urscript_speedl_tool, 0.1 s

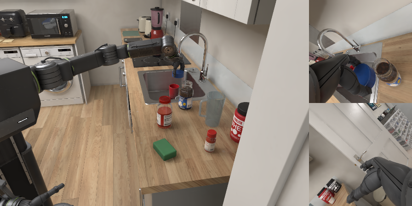R -253 539 384, 81 0 59, 59 0 -81, 78, tips 13 -6 105, 17 84 106, 3 84 105, -11 85 102, -23 83 88. L 130 468 1109, 0 100 -1, -59 -1 -81, 59, tips 13 -4 104, 20 -76 105, 5 -76 105, -8 -36 47, -18 -35 43. Camera 680, 0 51 86, 100 0 0

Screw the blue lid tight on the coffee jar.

speedl(in_tool([0.000, 0.000, 0.000, 0.00, 0.00, 0.00]), a=5) # right
rq_move(8) # right
set_thumb([0.000, 0.000, 0.000]) # right
set_index([0.000, 0.000, 0.000]) # right
set_middle([0.000, 0.000, 0.000]) # right
set_ring([0.000, 0.000, 0.000]) # right
set_little([0.000, 0.000, 0.000]) # right
speedl(in_tool([0.030, -0.040, -0.019, -0.01, 0.00, -0.17]), a=5) # left
rq_move(116) # left
set_thumb([0.000, 0.000, 0.000]) # left
set_index([0.000, 0.000, 0.000]) # left
set_middle([0.000, 0.000, 0.000]) # left
set_ring([0.000, 0.000, 0.000]) # left
set_little([0.000, 0.000, 0.000]) # left
